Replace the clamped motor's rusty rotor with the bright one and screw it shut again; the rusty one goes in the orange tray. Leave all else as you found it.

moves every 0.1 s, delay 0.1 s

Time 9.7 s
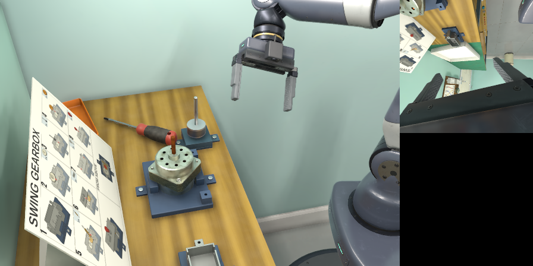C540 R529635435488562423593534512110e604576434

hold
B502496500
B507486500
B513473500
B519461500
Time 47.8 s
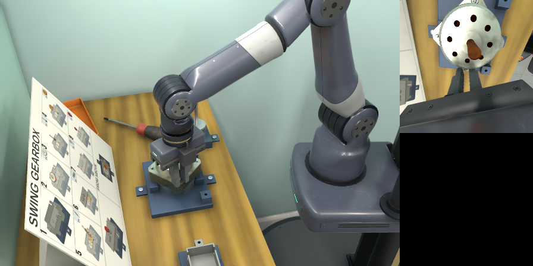C540 R486680423500600500578500562014e555584455

R498499500500544500500
R498499500500547501500
R499500500500546501500
R499500501500540500493
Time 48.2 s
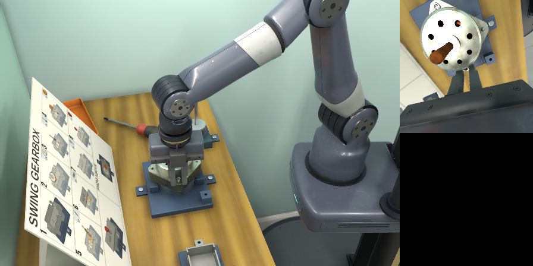C540 R485680423500600500600500504014e555584455

R500499501500507500500
R502499501500473500500
R503499501500456500500
R503499501500453500500
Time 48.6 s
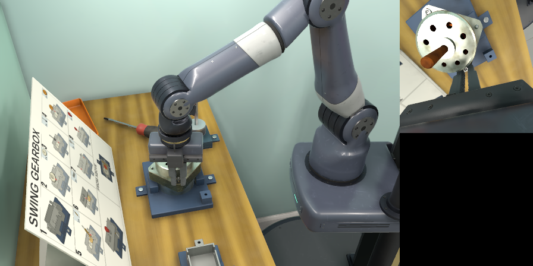C540 R485680423500600500600500507010e554585455

R503499501500453499497
R502499502500457499497
R501499501499473500500
R501499501499491500497
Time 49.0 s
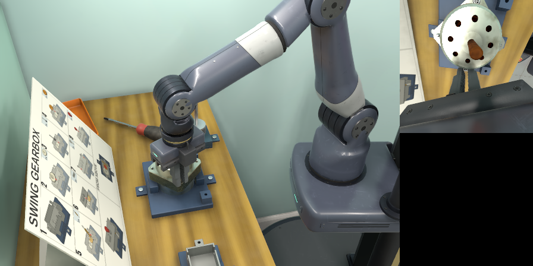C540 R486680423500600500575500566010e555584455

hold
R500499500500500500497
R500499500500503500504
R500499500500519500500
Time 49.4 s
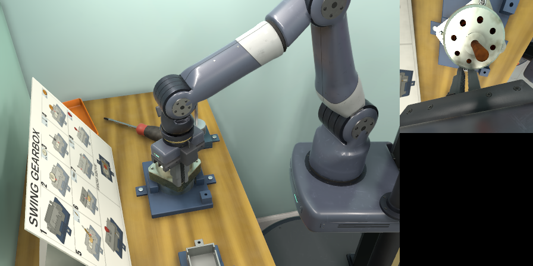C540 R486680423500600500573500569010e555584455

R499500500500537500500
R499500500500545500500
R499499500500547501500
R499499501500547501500
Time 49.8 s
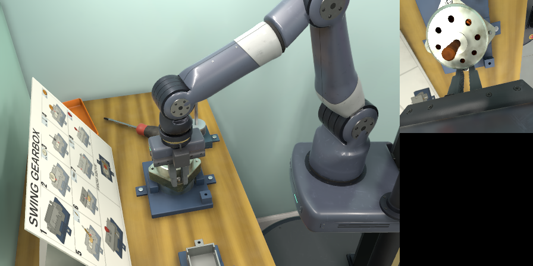C540 R485680423500600500598500522014e555584455

R499500501500540500493
R500500501500508500500
R502499501500473500500
R503499501500456500500
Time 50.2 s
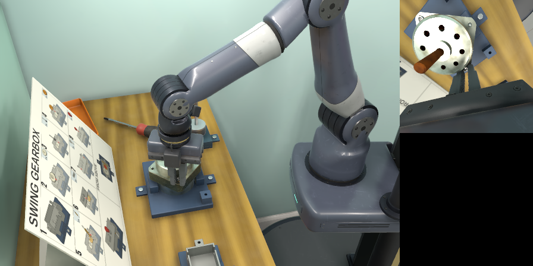C540 R485680423500600500600500491010e554585455

R503499501500453500500
R503499502500453499497
R502499502500460499504
R501499501500492500500
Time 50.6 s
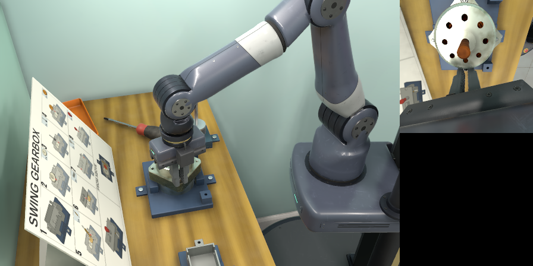C540 R486680423500600500583500555013e555584455

R499500500500526500500
R498500500500544500500
R498499500500547501500
R499499501500547501500
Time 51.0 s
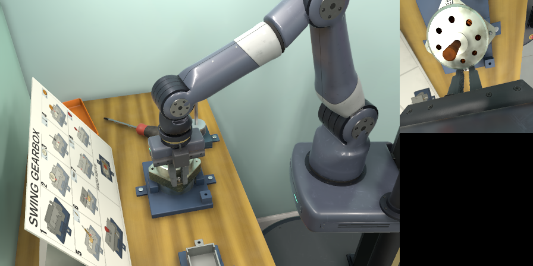C540 R485680423500600500598500521014e555584455

R500500501500539500493
R500500501500508500500
R502500500500473500500
R503500500500456500500
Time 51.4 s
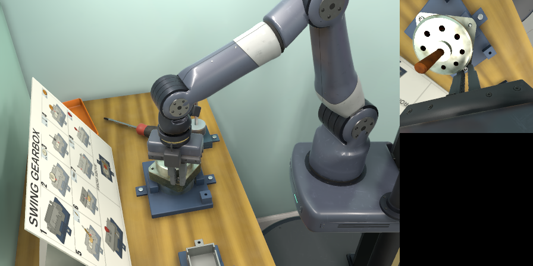C540 R485680423500600500600500491010e554585455

R503500501500453500497
R503500501500453499497
R502500501500460499504
R501500501499492500500
